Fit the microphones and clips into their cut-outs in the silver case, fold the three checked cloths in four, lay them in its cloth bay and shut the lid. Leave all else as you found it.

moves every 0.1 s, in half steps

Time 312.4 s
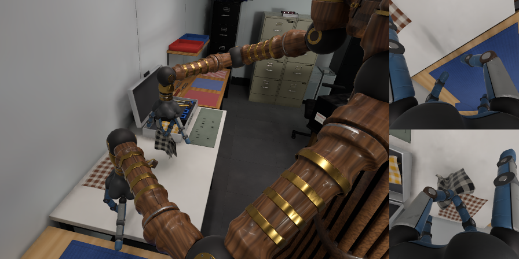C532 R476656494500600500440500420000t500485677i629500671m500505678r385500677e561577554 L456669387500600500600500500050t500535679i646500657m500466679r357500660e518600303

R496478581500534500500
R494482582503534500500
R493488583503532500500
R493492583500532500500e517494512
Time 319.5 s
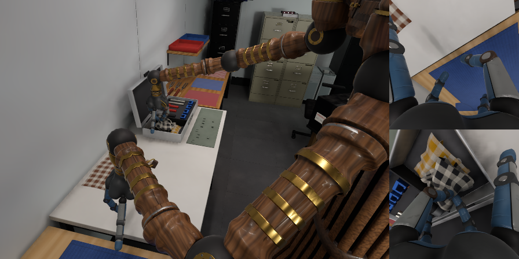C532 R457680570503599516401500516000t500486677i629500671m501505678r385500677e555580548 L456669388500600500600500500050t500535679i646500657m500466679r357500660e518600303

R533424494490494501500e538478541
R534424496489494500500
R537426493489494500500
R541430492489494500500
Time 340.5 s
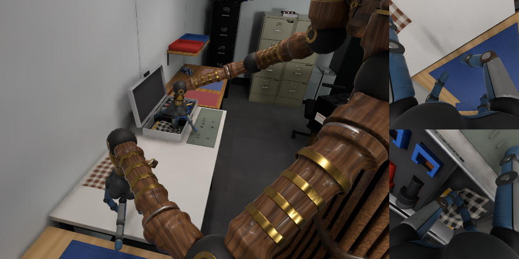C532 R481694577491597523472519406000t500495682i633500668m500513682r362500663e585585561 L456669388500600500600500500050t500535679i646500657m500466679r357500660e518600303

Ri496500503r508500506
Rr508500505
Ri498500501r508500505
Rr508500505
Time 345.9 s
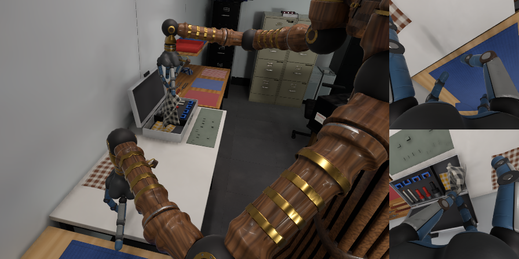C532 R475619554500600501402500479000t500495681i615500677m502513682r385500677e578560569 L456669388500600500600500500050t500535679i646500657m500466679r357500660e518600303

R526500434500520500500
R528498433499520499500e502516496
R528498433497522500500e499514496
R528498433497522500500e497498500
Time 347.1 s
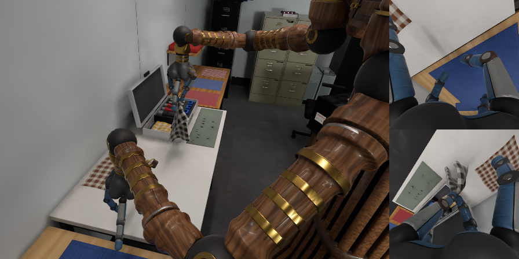C532 R492619512500600501402499521000t500495681i615500677m502513682r385500677e578560569 L456669388500600500600500500050t500535679i646500657m500466679r357500660e518600303

R514498465e486504494
R509498478
R506498489
hold
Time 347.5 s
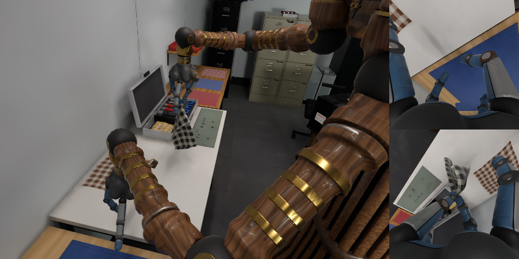C532 R493619507500600501402499521000t500495681i615500677m502513682r385500677e577560569 L456669388500600500600500500050t500535679i646500657m500466679r357500660e518600303

hold
hold
hold
hold
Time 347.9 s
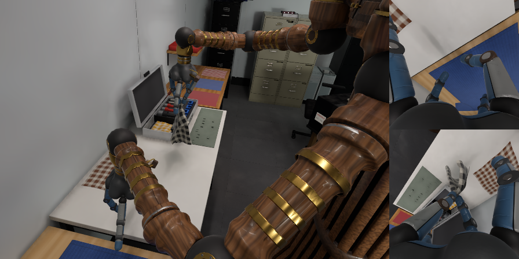C532 R494619507500600500402500521000t500495681i615500677m502513682r385500677e577560569 L456669388500600500600500500050t500535679i646500657m500466679r357500660e518600303

hold
hold
hold
hold
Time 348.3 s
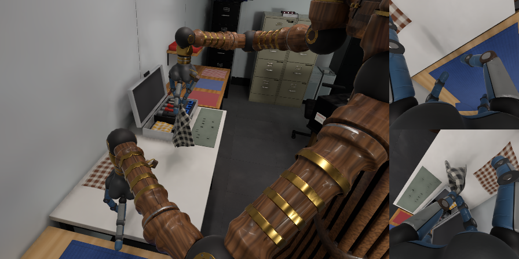C532 R494619507500600500402500521000t500495681i615500677m502513682r385500677e577560569 L456669388500600500600500500050t500535679i646500657m500466679r357500660e518600303

hold
hold
hold
hold
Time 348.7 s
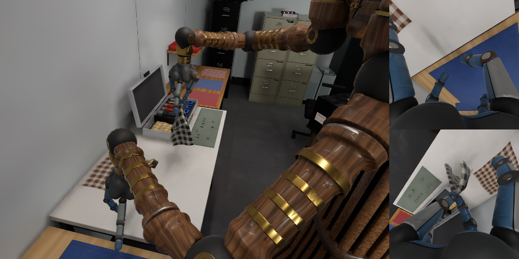C532 R494619507500600500402500521000t500495681i615500677m502513682r385500677e577560569 L456669388500600500600500500050t500535679i646500657m500466679r357500660e518600303

hold
hold
hold
hold
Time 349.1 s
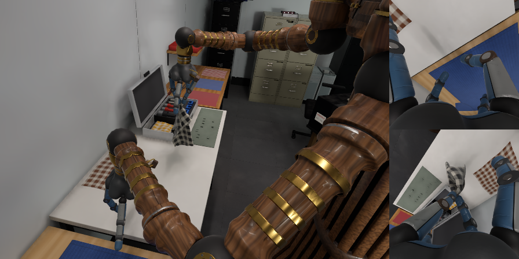C532 R494619507500600500402500521000t500495681i615500677m502513682r385500677e577560569 L456669388500600500600500500050t500535679i646500657m500466679r357500660e518600303

hold
hold
hold
hold
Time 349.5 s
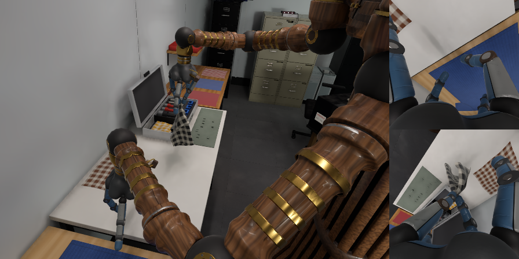C532 R494619507500600500402500521000t500495681i615500677m502513682r385500677e577560569 L456669388500600500600500500050t500535679i646500657m500466679r357500660e518600303

hold
hold
hold
R500498494500484500500 L502498496500502500500t500497500m500502500r497500497
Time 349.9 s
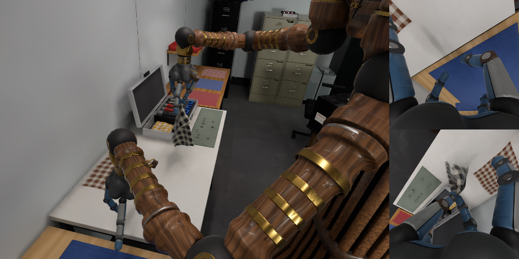C532 R494619507500600500402500521000t500495681i615500677m502513682r385500677e577560569 L456669388500600500600500500050t500535679i646500657m500466679r357500660e518600303

R500500489500468500500 L502498493500506500500t500495500m500505500
R499500484500464500500 L502500487500512500500
R497500479500464500500 L502500485500518500500t500495500m500505500
R495500472500464500500 L502498482500522500500t500495500m500505500
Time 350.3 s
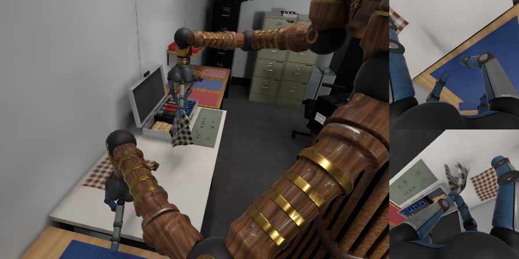C532 R493620504500600500400500495000t500495681i615500677m502513682r385500677e575559568 L456669385500600500600500492040t500530679i646500657m500470679r358500661e518599301

R494502467500466500500e472488491 L501498480500526500500t500497499i499500501m500504498r497500497
R494502467500466500500 L501498477500528500500t500492496i496500503m500513494r500500499
R494502467500464500500 L501498477501526499500t500498499i499500500m500503499r496500497
R494502467499464501500 L501498477501526499500t500495498i498500501m500507497r498500498
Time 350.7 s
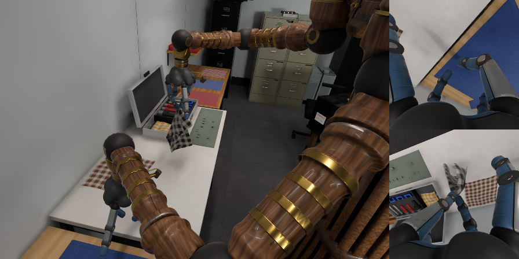C532 R491621497500600500405500468000t500495681i615500677m502513682r385500677e569557566 L456669381500600500596500472023t500522676i643500660m500480675r360500663e519596297

R494502467499464501500 L502498479500528500500t500493497i492500506m500510495r501500500
R494502467500464500500 L502498479500528500500t500503502i503500498m500495503r495500496e495480486
R494502467501464501500 L501498477500526500500t500503501i502500499m500497502r494500495e493478484
R493502469500466503500 L501498477500526500500t500507504i506500495m500490506r495500496
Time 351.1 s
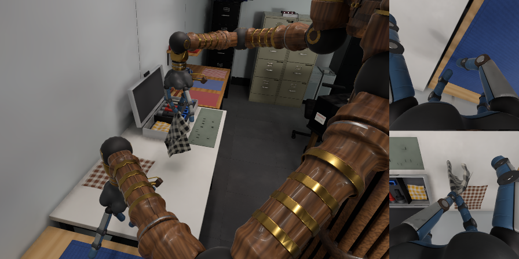C532 R489622490500600500418500443000t500495681i615500677m502513682r385500677e564557563 L456669376500600500588500452024t500523677i644500659m500479676r359500662e519592292

R494502467499466501500 L502500479500526500500r495500496
R494502467500464500500e467488482 L501498477500526500500m500496502r497500497
R493502469500464500500 L502498479500526500500
R493502469500464500500 L502498479500526500500r497500497
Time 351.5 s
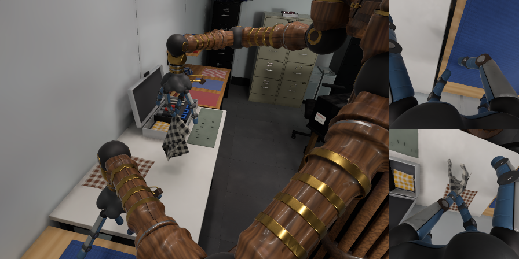C532 R487622483500600500437500422000t500495681i615500677m502513682r385500677e558555560 L456669372500600500576500435032t500526679i646500657m500475679r357500660e519589289

R495502469500464500500 L501498477500526500500r496500496
R495502469499466501500 L501498477500526500500
R495502469499466501500 L502498479500528500500
R494502467500464500500 L502498482500528500500
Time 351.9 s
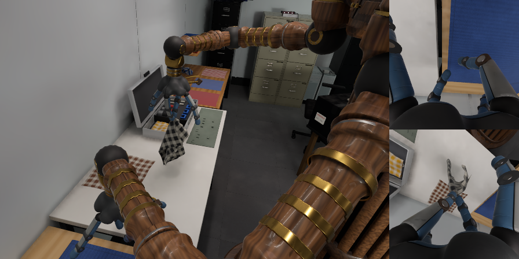C532 R485623476500600499460499408000t500495681i615500677m502513682r385500677e553555556 L455669367500600500560500420032t500526679i646500657m500474679r357500660e520586285

R493502469500464500500 L501498480500526500500e495480491
R493504469499464501500 L501498477500526500500e495478488
R495504469499464501500 L502498479500526500500
R495502469501466501500e471490478 L502498482500522500500
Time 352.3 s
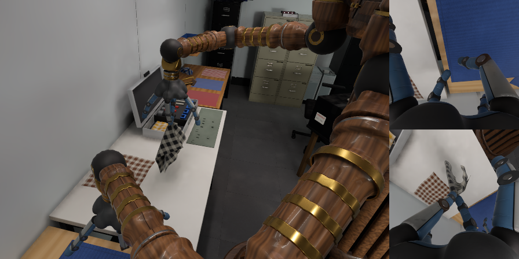C532 R483624469500600499488499401000t500495681i615500677m502513682r385500677e547554552 L455669362500600500542500409032t500526679i646500657m500474679r357500660e520582281

R494500470501466501500e471486478 L500498486500518500500
R495502469499464501500 L502498490500514500500
R494502470499464501500 L503498494500508500500
R494502470500464500500 L503498497500504500500
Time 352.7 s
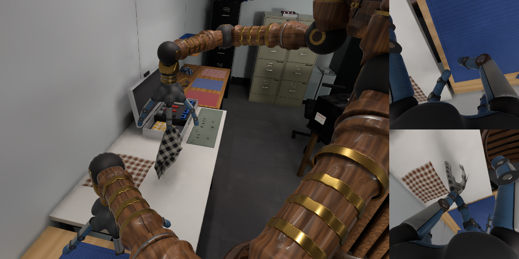C532 R481625462500600499515499401000t500496681i615500677m501513682r385500677e542552548 L455669360500600501532500405032t500526679i646500657m500474679r357500660e521581280

R494502470500464500500
R495504469500464500500
R494502470499466501500
R494502470499466501500e475494474
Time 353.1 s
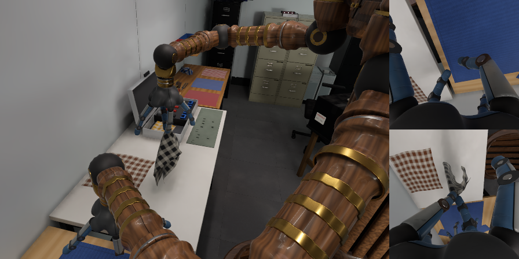C532 R479626455500600499542499409000t500496681i615500677m501513683r385500677e537552543 L455669359500600501531500405032t500526679i646500657m500474679r357500660e521580280

R494502470499464501500e474490472
R495502469499464501500
R494502470500464500500
R494502470501466501500
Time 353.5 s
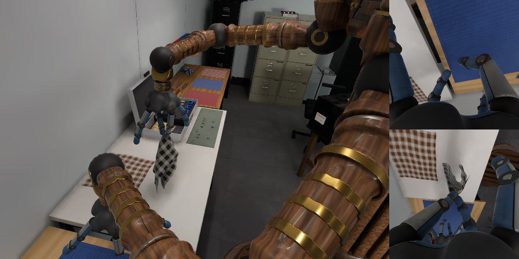C532 R477627448501600499566499425000t500496681i615500677m500514683r385500677e531550537 L455669359500600500531500405032t500526679i646500657m500474679r357500660e521580280

R494502470500466503500m500462473
R495502472499464501500
R494502470499464501500
R494502470500464500500e478492471
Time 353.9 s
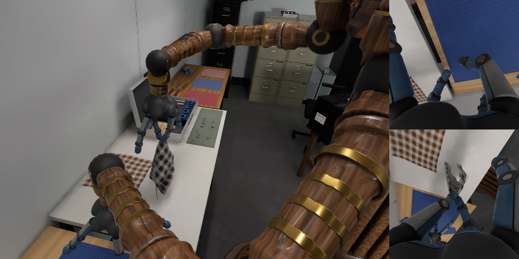C532 R475628441500600499584499445000t500496681i615500677m500514683r385500677e527550532 L455669359500600501531500405032t500526679i646500657m500474679r357500660e521580280

R495502469500464500500
R494502470499466501500
R495504472499466501500
R497502476499464501500
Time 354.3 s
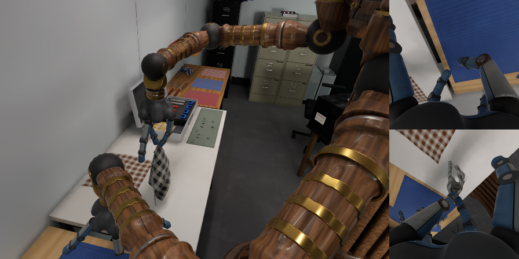C532 R473629434501600499595499470000t500496681i615500677m499514683r385500677e523549526 L455670359500600501532500405032t500526679i646500657m500474679r357500660e521580280

R498500480500464500500
R499500487500466500500
R500500492499468501500e492490488
R502498496499480501500
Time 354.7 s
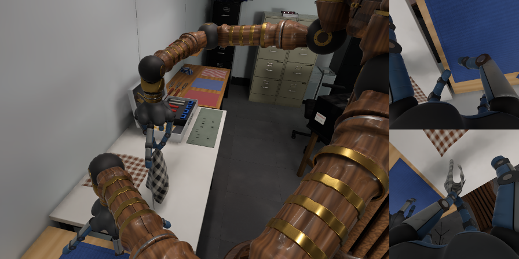C532 R473629430501600499600499497000t500496681i615500677m498514683r385500677e521548522 L455669359500600501531500405032t500526679i646500657m500474679r357500660e521580280

hold
R503498503
R503500503500500500500
hold
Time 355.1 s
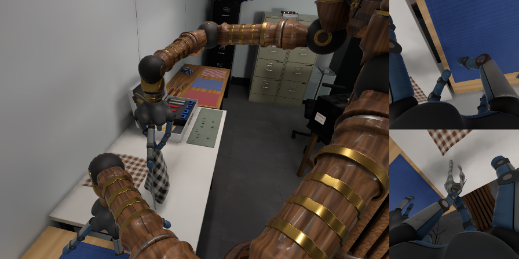C532 R472629430501600499600499500000t500496681i615500677m499514683r385500677e521547522 L455669359500600501531500405032t500526679i646500657m500474679r357500660e521580280

hold
hold
hold
hold
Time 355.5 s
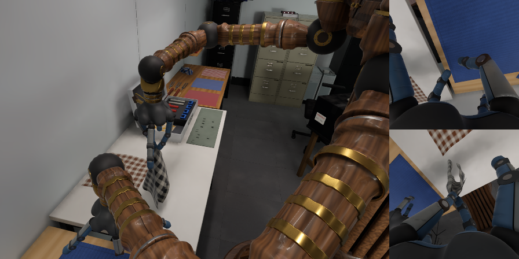C532 R472629430501600499600499500000t500496681i615500677m499514683r385500677e521547522 L455669359500600501532500405032t500526679i646500657m500474679r357500660e521580280

hold
hold
hold
hold
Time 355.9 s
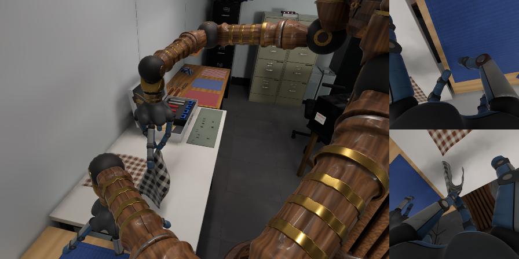C532 R472629430501600499600499500000t500496681i615500677m498514683r385500677e521547522 L455669359500600501531500405032t500526679i646500657m500474679r357500660e521580280

hold
hold
hold
hold
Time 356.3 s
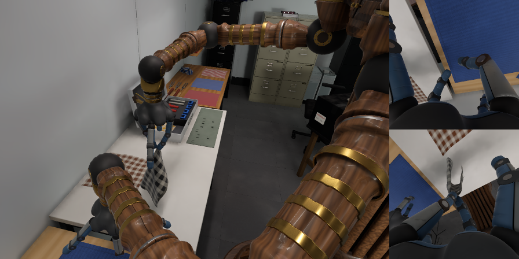C532 R472629430501600499600499500000t500496681i615500677m499514683r385500677e521547522 L455669359500600501531500405032t500526679i646500657m500474679r357500660e521580280

hold
hold
hold
hold
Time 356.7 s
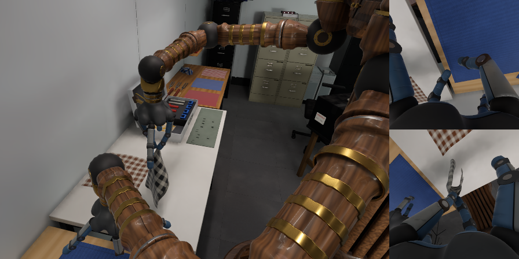C532 R472629430501600499600499500000t500496681i615500677m499514683r385500677e521547522 L455669359500600501531500405032t500526679i646500657m500474679r357500660e521580280

hold
hold
hold
hold
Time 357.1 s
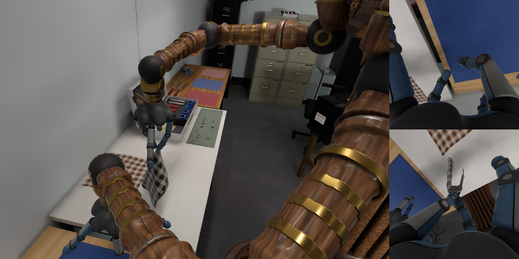C532 R472629430501600499600499500000t500496681i615500677m499514683r385500677e521547522 L455669359500600501531500405032t500526679i646500657m500474679r357500660e521580280

hold
hold
hold
hold
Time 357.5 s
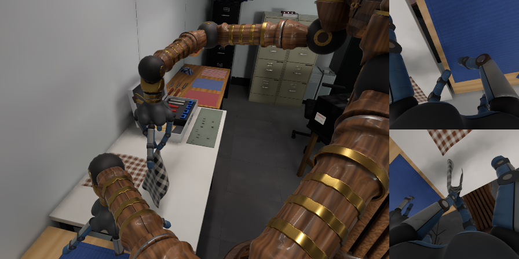C532 R472629430501600499600499500000t500497681i615500677m498514683r385500677e521547522 L455669359500600501531500405032t500526679i646500657m500474679r357500660e521580280

hold
hold
hold
hold
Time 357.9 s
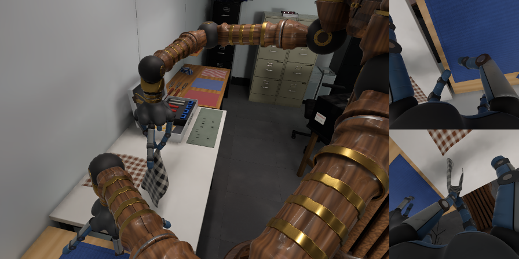C532 R472629430501600499600499500000t500497681i615500677m498514683r385500677e521547522 L455669359500600501531500405032t500526679i646500657m500474679r357500660e521580280

hold
hold
hold
hold
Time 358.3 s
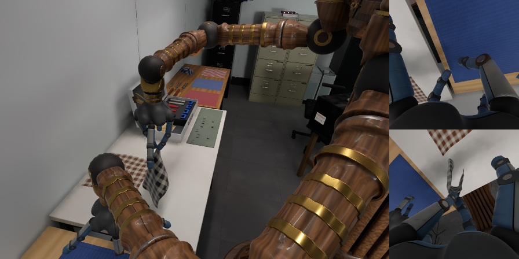C532 R472629430501600499600499500000t500497681i615500677m498515683r385500677e521547522 L455669359500600501531500405032t500526679i646500657m500474679r357500660e521580280

hold
hold
hold
hold
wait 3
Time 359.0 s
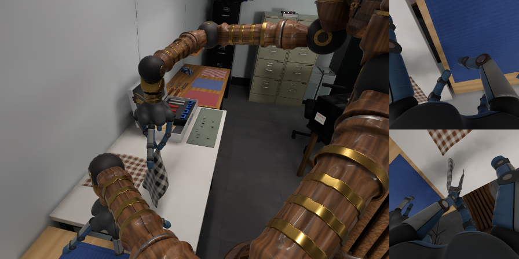C532 R472629430501600499600499500000t500497681i615500677m498515683r385500677e521547522 L455669359500600501531500405032t500526679i646500657m500474679r357500660e521580280

hold
hold
hold
hold
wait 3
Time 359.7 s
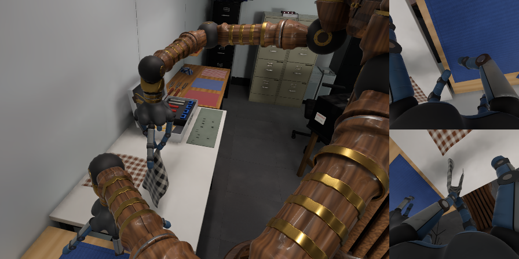C532 R472629430501600499600499500000t500497681i615500677m498515683r385500677e521547522 L455669359500600501531500405032t500526679i646500657m500474679r357500660e521580280

hold
hold
hold
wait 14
R505504506500498500500
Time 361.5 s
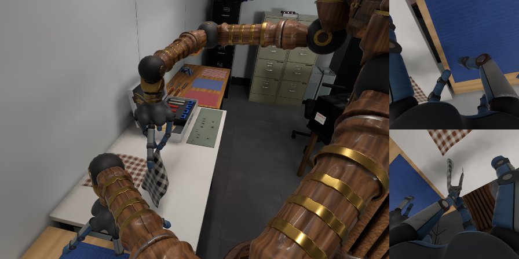C532 R472629430501600499600499500000t500497681i615500677m498515683r385500677e521547522 L455669359500600501531500405032t500526679i646500657m500474679r357500660e521580280

R507514510
R512524516501496501500
R518532525501494501500
R524538535500492500500
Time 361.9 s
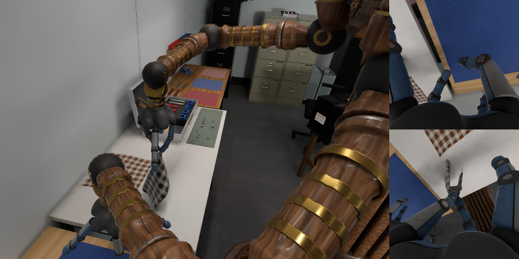C532 R475636434501600500600499504000t500497681i615500677m498515683r385500677e523550524 L455669359500600501531500405032t500526679i646500657m500474679r357500660e521580280

R530540543499492501500
R532540549499492501500
R534536551501490501500
R535532552503490500500e528508536
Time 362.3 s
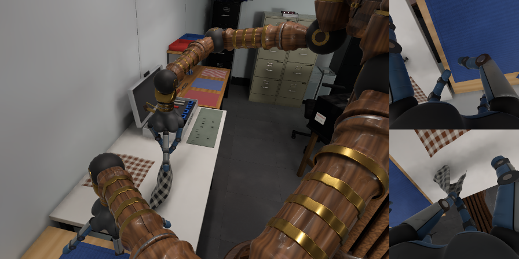C532 R482645444500600500599500511000t500497681i615500677m498515683r385500677e530555533 L455669359500600501531500405032t500526679i646500657m500474679r357500660e521580280

R534532551500492500500e530508535
R534534551e535514538
R534536551500498500500e536516535
R531540548 L503498503
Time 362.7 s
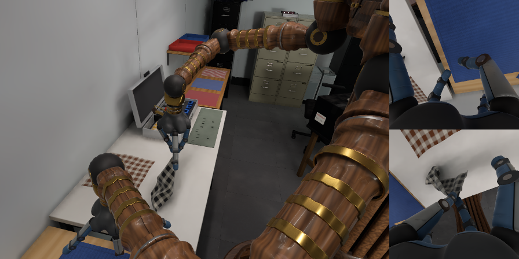C532 R488653455500600500599500514000t500497681i615500677m498515683r385500677e538557542 L455669359500600501532500405032t500526679i646500657m500474679r357500660e521581280

R530544546
R528548542
R526550539
R526552536
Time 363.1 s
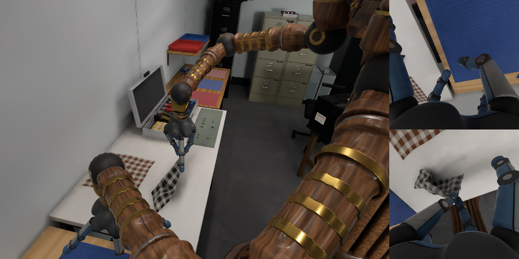C532 R493662463500600500599500514000t500497681i615500677m498515683r385500677e546562549 L455669360500600501531500405032t500526679i646500657m500474679r357500660e521581280

R526552536
R523552536
R524552535
R526552536
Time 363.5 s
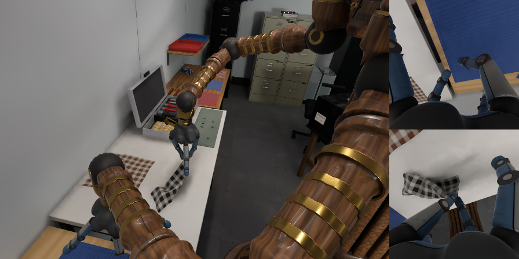C532 R499676472500600500599500514000t500497681i615500677m498515683r385500677e553567552 L455669360500600501531500405032t500526679i646500657m500474679r357500660e521581280

R524552538e525516512
R526552539
R526550539
R528548539
